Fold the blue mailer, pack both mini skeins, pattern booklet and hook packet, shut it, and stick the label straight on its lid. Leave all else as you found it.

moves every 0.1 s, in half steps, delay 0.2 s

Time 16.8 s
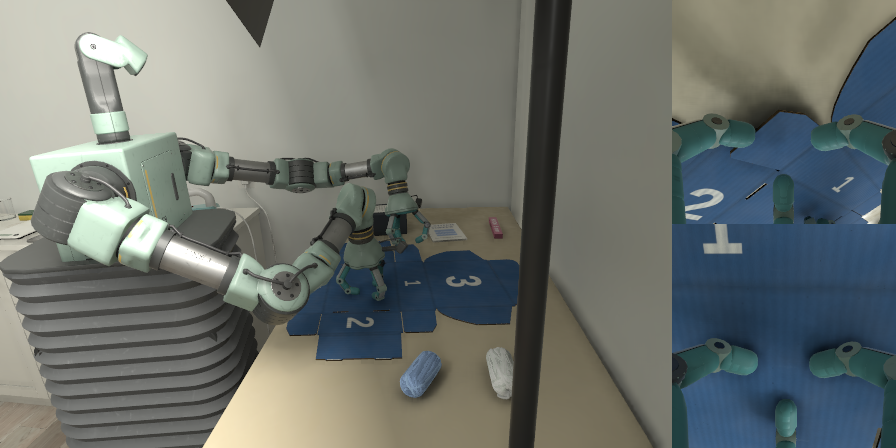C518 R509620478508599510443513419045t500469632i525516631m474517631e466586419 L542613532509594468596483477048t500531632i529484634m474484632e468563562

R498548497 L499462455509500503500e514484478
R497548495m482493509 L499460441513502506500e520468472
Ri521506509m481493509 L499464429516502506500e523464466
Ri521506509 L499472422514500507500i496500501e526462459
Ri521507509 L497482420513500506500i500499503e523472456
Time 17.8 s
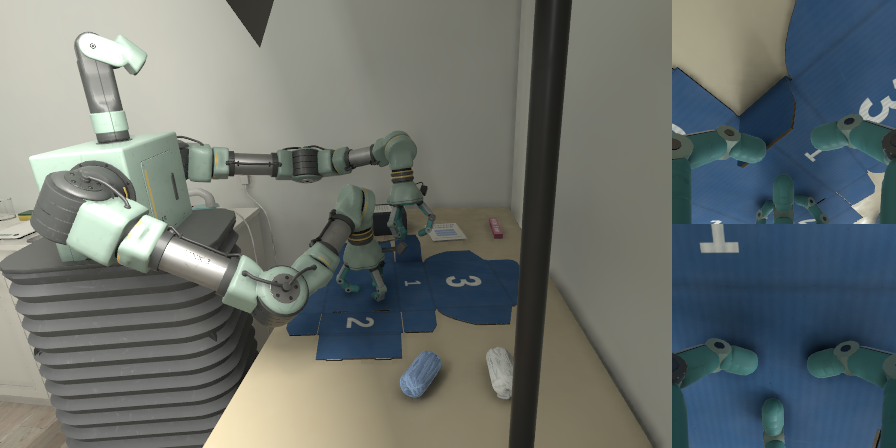C518 R509621477509599511443514419045t500469632i525514630m469506631e465587418 L540601512505598481596490474040t500532632i517486629m474484632e475554552

Ri522508510m489511510 L498534458i511497505
Rm490513510 L498540465500500500500i509499503
Rm491514510 L500542471497500499500i505500501
Rm491516510 L502548474492500498500
Rm492517510 L506552477489500498500i501501500
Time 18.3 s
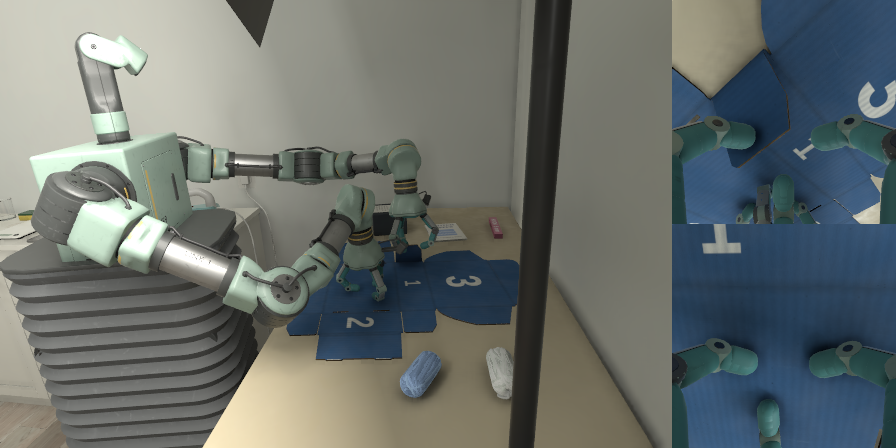C518 R509621478509599511443515419047t500469632i526515630m467504631e465587418 L539606503503599486596493474048t500532632i529483635m474484632e477554544

Rm492518510 L507552481489500498500i499501499
Rm492519509 L506546487i498501499
Ri521505509m493520509 L504532492496500498500i497501498
Ri520504509m493521509 Li497501499
Rm494522509
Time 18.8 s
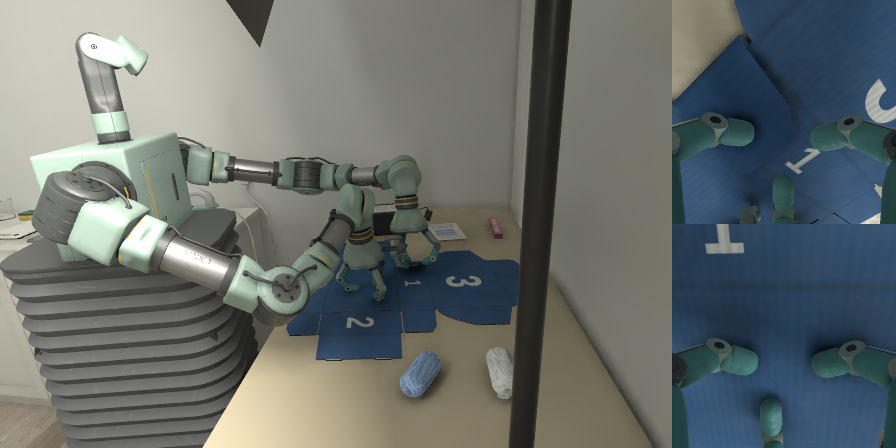C518 R509621478509599512442515420048t500469632i527517631m468506631e465587419 L540615498504598481596491474048t500531632i530484634m474484632e476561542

Ri519502509m494523509 Li498500499
Ri519502510m494525509
Ri518501510m494526509 Li498500499
Ri517500510m495527509 Li499500500
Ri517499510m495528508
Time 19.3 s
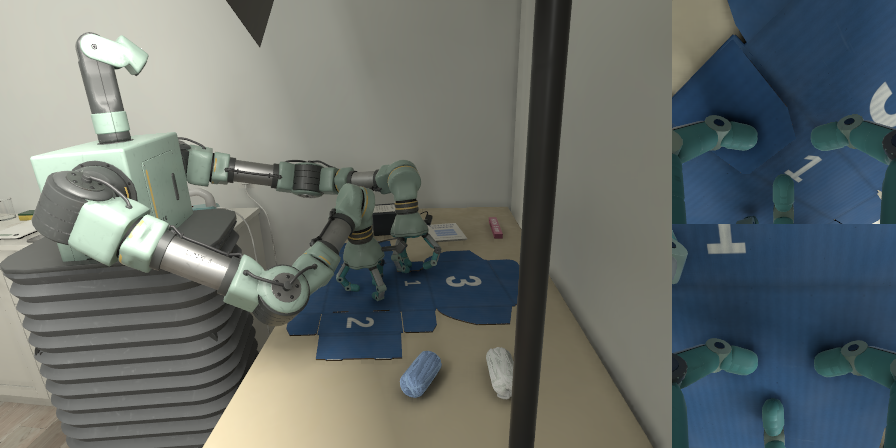C518 R509620479509599512442514420048t500469632i528518631m469507632e465587419 L540617498505598480596490474046t500532632i527485632m474484632e475562542

Rm495528508 L501502497
Ri516498509m495528507
Ri516497509m495527507
Rm496528507 Li500500501
Ri515496509m496528507
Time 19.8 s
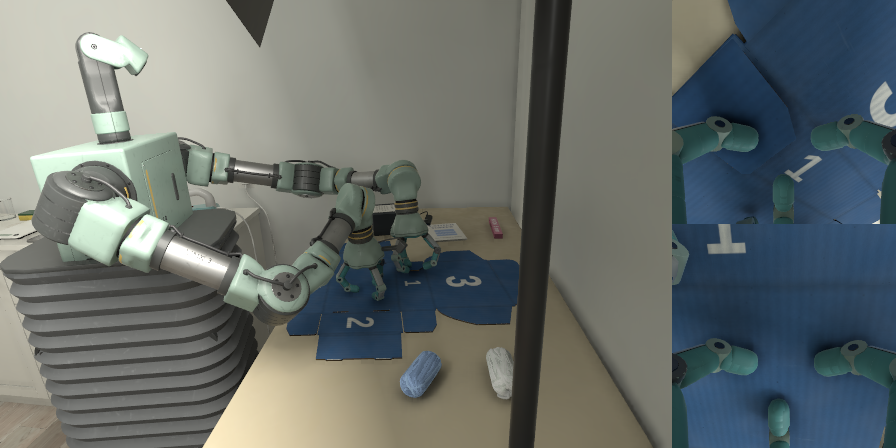C518 R509620479509599511442514420048t500469632i528518631m471512632e465586419 L540617498505598480596490474046t500532632i526485632m474484632e475562542

hold
Ri514495509
R494540484m494523507 L502490496
R487524484m493520508 L502466496
R477500484i512499508m492517507e492512477 L502442496
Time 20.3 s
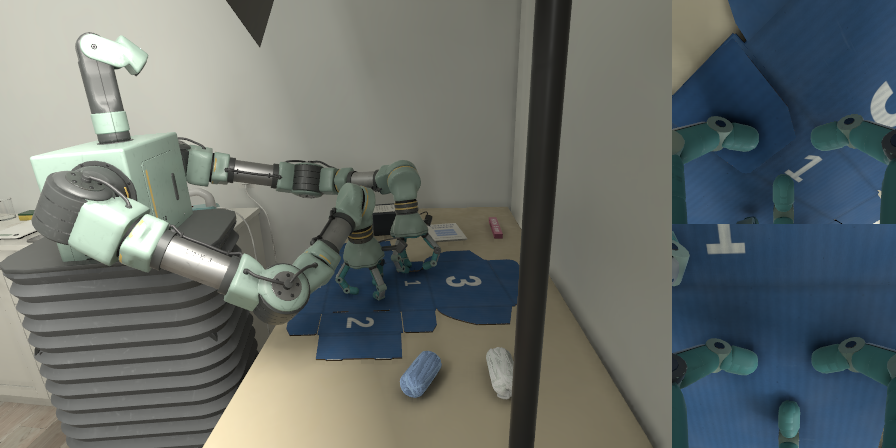C518 R509620479508599511442514420048t500469632i529514632m475521631e466586419 L540617498505598480596490474046t500532632i526485633m474484632e475562542

R466468484m492515508e505492468 L502422499i501499500
R450444490502496496500i510504506m490513507 L496410498500498500500
R431430500503492491500i505507503m490507505 L492402498498496501500
R412432515503486486500i492504496m498492499e524452460 L475414495498484504500
R397450525502480482500i488503494m504482495 L451440492498462511500
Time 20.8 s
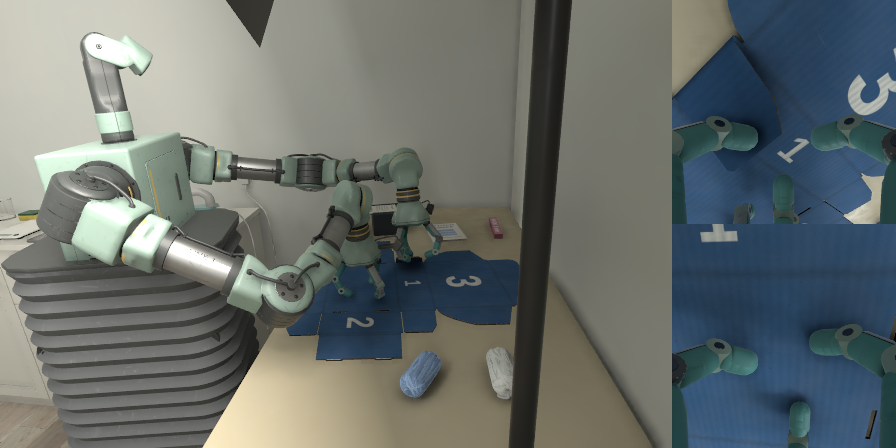C518 R506617477508599510442513420062t500469632i540510639m471534638e467585415 L541608498505598480596490475046t500532632i527484633m474484632e476556543

R391468534500478478500i489502494m505483494 L429476487498440518500
R391480541499476477500m504488495 L415504484497426524500
R398486553499474477500t500501499i497501498 L409522486495420525500
R407488566500472474500t500500501 L408530484495420525500
R420492582500472474500t500500501 L408534484495420525500e474550537
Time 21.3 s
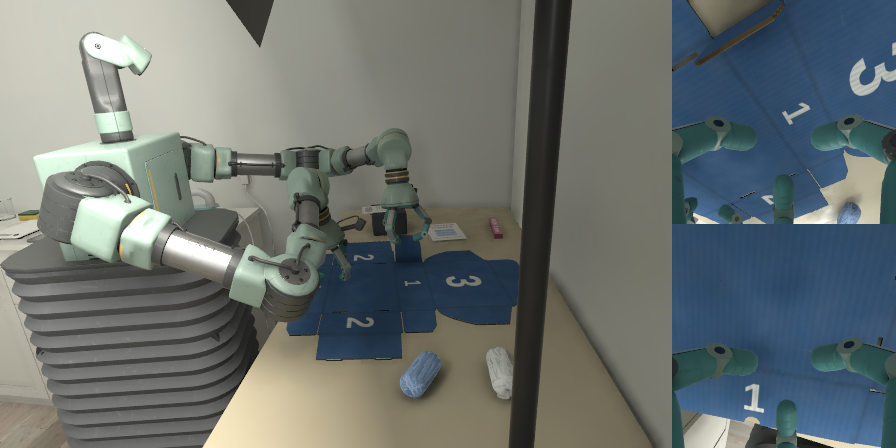C518 R488608482519597513454521413048t500469632i528515633m472518634e470577410 L532597496503598480600497500047t500532632i527484633m474484632e475554550

R436494595501472473500e499494589 L407540483495420525500
R453498603500474474500e490502598 L419558486495430522500
R468500608501474476500 L440582489497448517500e471564517
R477502611501476476500 L464590493498470511500
R483504612501476476500 L485584496
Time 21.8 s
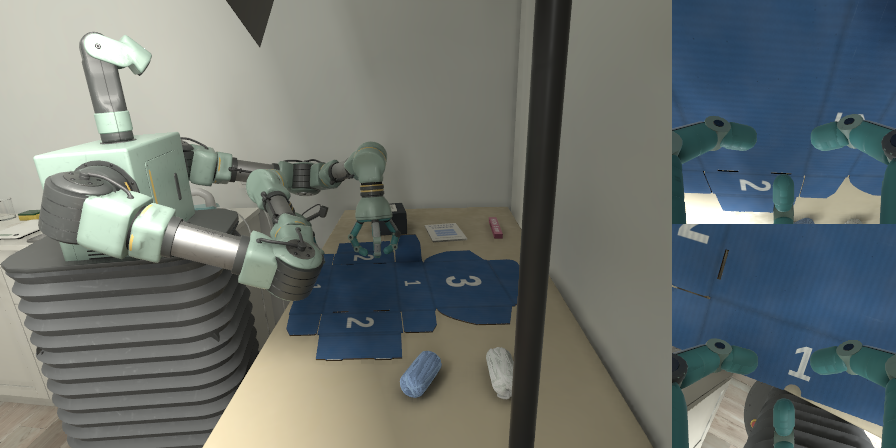C518 R473606498534593517475527407046t500469633i527515633m473516633e471575425 L514604493499597477585513551047t500532632i527484633m474484632e470565557

R485506608502476474500 L492568496
R484512602502478474500e449542579 L496554498
R485520579503482479500e453544555 L496544498
R487532549503488483500 L496544498i500501500
R493532522505494489500 L493548497t500502503i500501500
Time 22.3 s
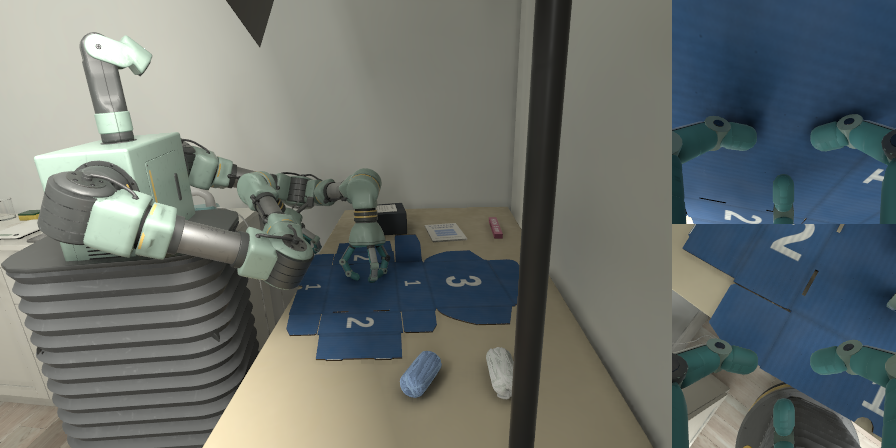C518 R471608520545586524496529404046t500469633i527516633m473516633e464580444 L510620493498597476577517562046t500530631i527484633m474484632e465574558

R498524504 Lt500502505
R502512499 Lt500503506i501502502
Lt500504507i501502503
R503502498500500500500 Lt500505508i502503504
Lt500506509i502504505
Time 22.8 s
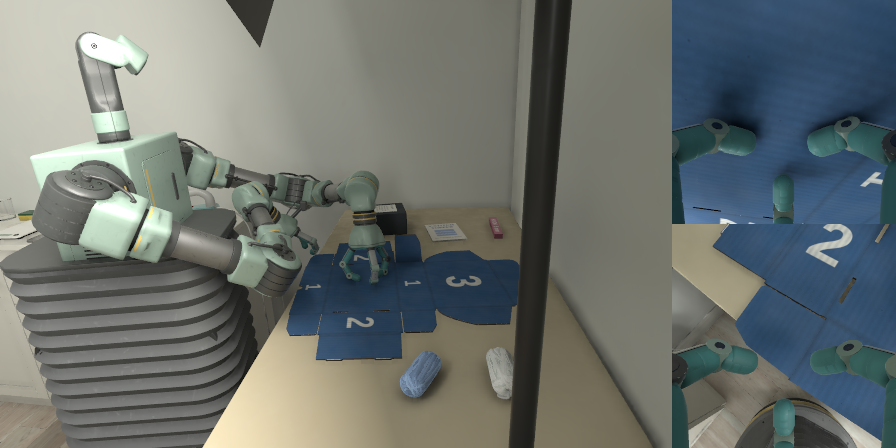C518 R469612527550582528503531405046t500469633i527516633m473516633e459586447 L511621493501597477577514562044t500528628i526483630m474484632e465575558

R502498499 Lt500507509
Lt500508510
R503504498 Lt500509510i503505505
R505518497 Lt500510510
R509534496 Lt500511510i504506505
R508542497 Lt500511511
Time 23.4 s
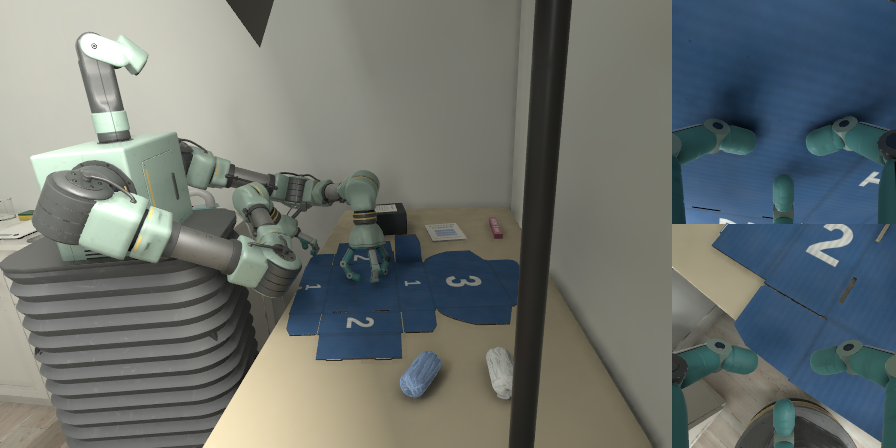C518 R469613527551582528503531405046t500469633i527516633m473516633e459586447 L511620493501597478577514562043t500527630i526483631m474484632e465575558

R511540498
R512532497 L492548496t500511510i505505504
R517522496 Lt500512510
R519510497 Li506506504
R518500498 Lt500513510
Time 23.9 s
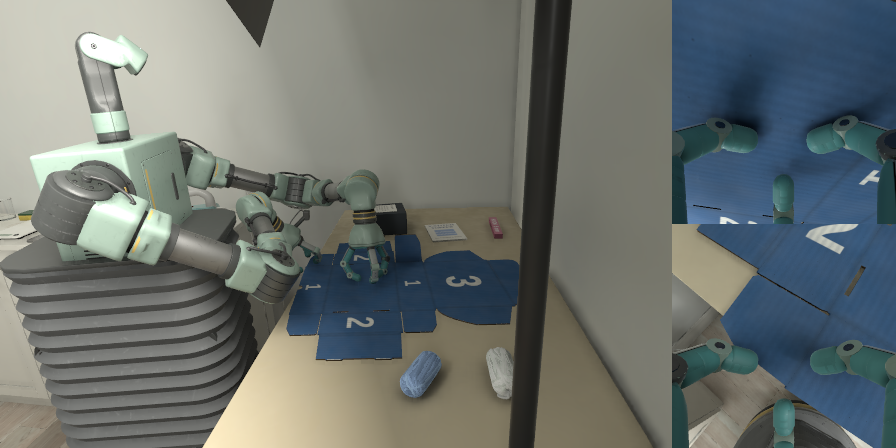C518 R470620527551582528503531405046t500469633i527516633m473516633e459588445 L511620493501597478577514563043t500528631i525484633m474484632e466574558

R515494497
R509488499 Lt500514510
R506484498 Li507506504
R504480499 Lt500514510
R503478498e500496507 Lt500515510
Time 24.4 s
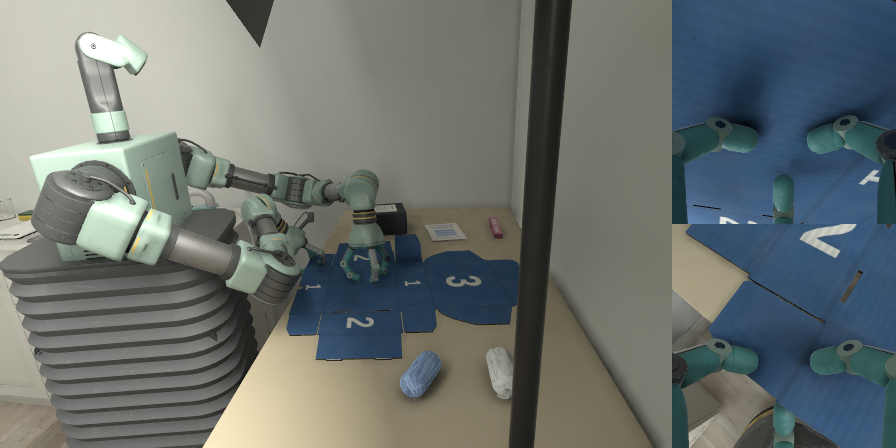C518 R473621526551582528503531405046t500469633i527516633m473516633e460588443 L511620493501597478577514563043t500529631i526484633m474484632e466574558

R509478499498500504500 Li508506503
R516480499496500508500 Lt500515510
R522484497495502511500m502499499 Lt500516510i508505503
R518490495495504511500m504499499
Rm505498498 Lt500516511i508504503
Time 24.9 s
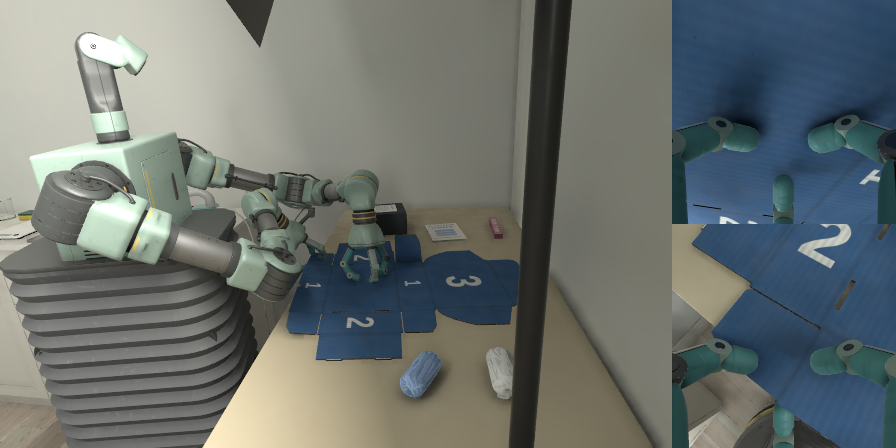C518 R474617526549583527502530405048t500469633i527516633m471516634e460586444 L511620493501597478576514563044t500529631i526485633m474484632e466575558

Rm506498498 Lt500517511
R506498498500500500500m507498497 Li509503503
Rm508498497 Lt500518511
Rm508498497 Li509502503
Rm509498497 Lt500518511i509501504
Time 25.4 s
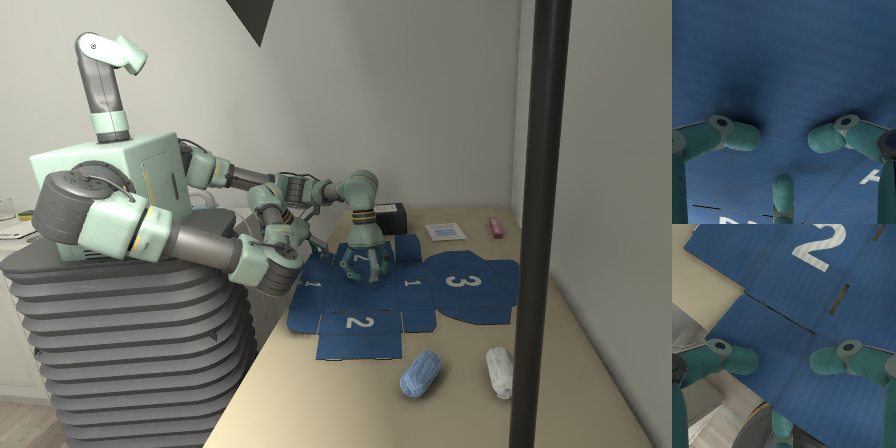C518 R475616526546585525500528404049t500469633i527516633m469516634e461584445 L511620493501597478576513563044t500529631i526486632m474484632e466575558

R507498493500502500500
R515494476500508500500 Li509500504
R524490453501518502500m508497496 Lt500519511
R527486425502530506500m508498496 Li509499504
R525484404501540512500e521494448
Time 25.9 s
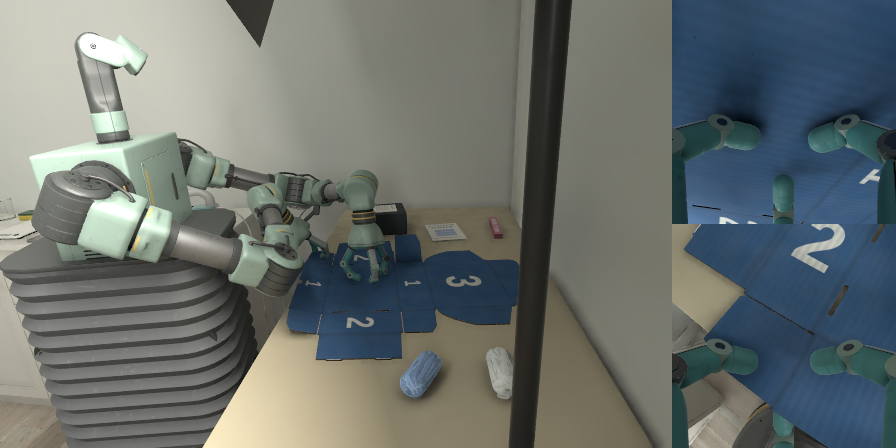C518 R476616526547585525499528404047t500469633i527516633m472516633e461585445 L511620493502597478576513563044t500529631i527487632m474484632e466575558

R520484386499544517500m508499496 Lt500520510i509498504
R518484375498546523500
R516484369498546526500 Li509497504
R516484365497546528500m509499496 Li509497505
R514482366499544532500e540440394 Lt500520510i509496505
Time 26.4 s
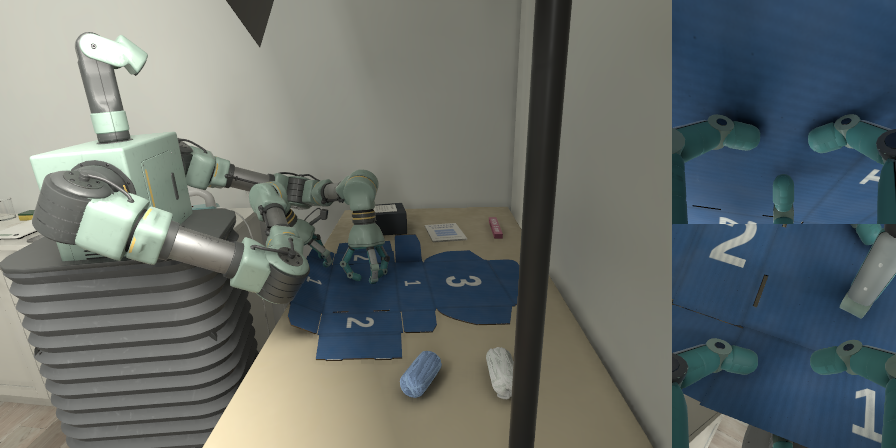C518 R479614508545588514474528408047t500469633i527516633m472515633e465583434 L511620493501597478577513563044t500529631i527487632m474484632e466575558

R514482366500542533500e530444386
R517480374502542535500m509499495e520454389
R521480383502540535500m509499495 Lt500521510i509495505
R524482398503542534500
R524484410504544528500 Li509494505
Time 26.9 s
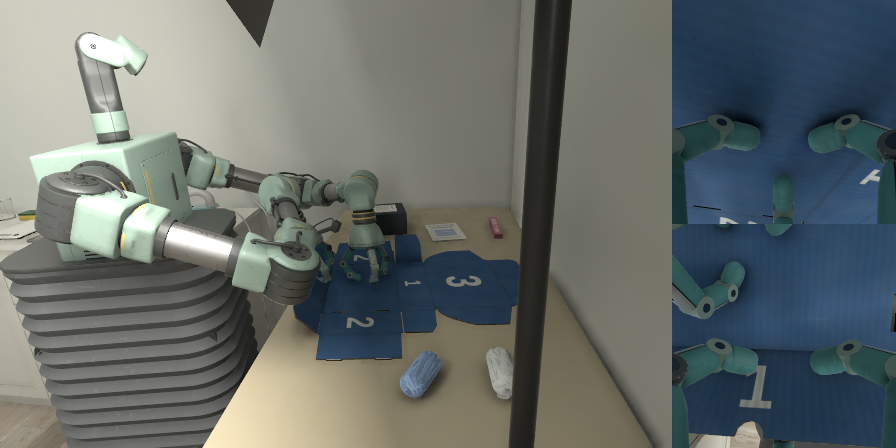C518 R480611483529596503444520420047t500469633i527516633m473516633e472573414 L511620493501598478577513563044t500530631i527487632m474484632e466575558

R523486422505548523500
R524488431505550518500 Li510493505
R522490442504552517500 Lt500522509
R519494449503552515500m506497497e496480457 Li510492505
R516496456503552512500m505496498 Li510492506
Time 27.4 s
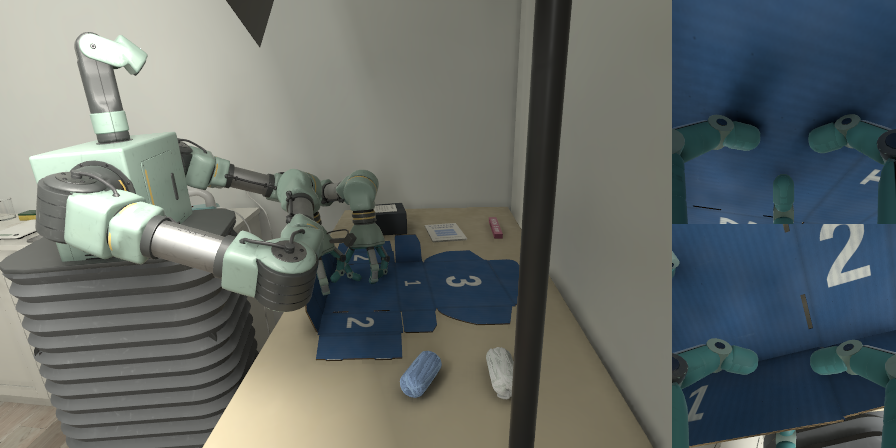C518 R483609466512599501420510441046t500469633i527516633m475517631e473566397 L511620493501598478577513563044t500530631i527487632m474484632e465575558

R514498460502552511500 Li510491506
R510500467501554509500
R503500476501554509500m504495498 Li510490507
R498502482500554507500m504495499
R494502487500554507500 Lt500522510i510489507
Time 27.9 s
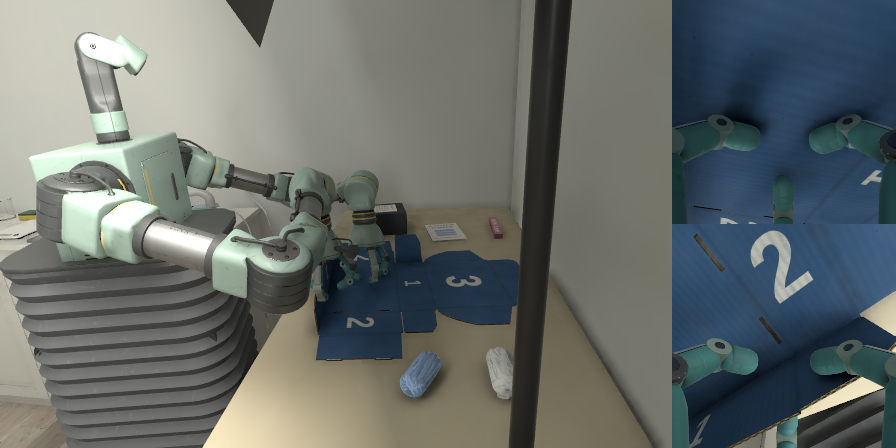C518 R485608458504600500404504471046t500469633i527516633m475517632e472562390 L510620493501598478577513563044t500530630i527487631m474484632e466575558

R492502488499554506500m504494498
R491502489499554503500m503493498 Li511488507
R492502491498554501500e499486488
R492502491500554500500m503493498
R490502492500556500500i500502500m503493498 Lt500523510i511489507
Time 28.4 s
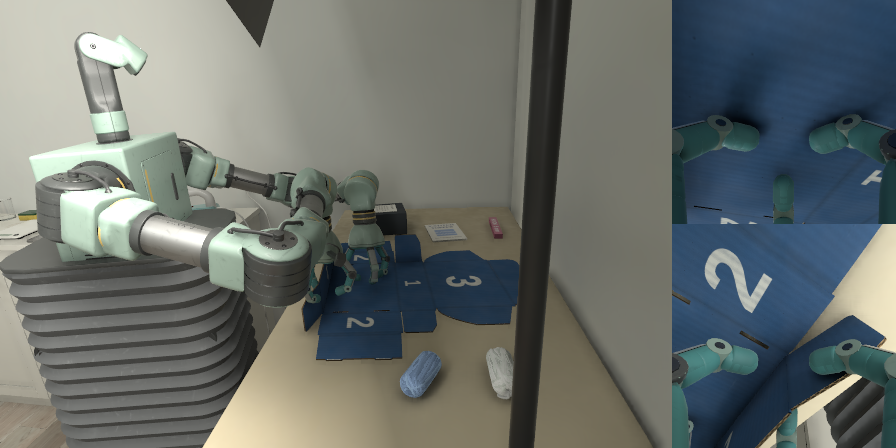C518 R483608456500600500400500506046t500469633i527515632m474517632e472558387 L510620493501598478577514562045t500530630i527486632m474484632e466575558

R491502494500556500500 Li511489507
R489502495500556500500
R488502496500556500500m502493498
R486502497498556501500i500502501 Li511490507
R484502498498554501500
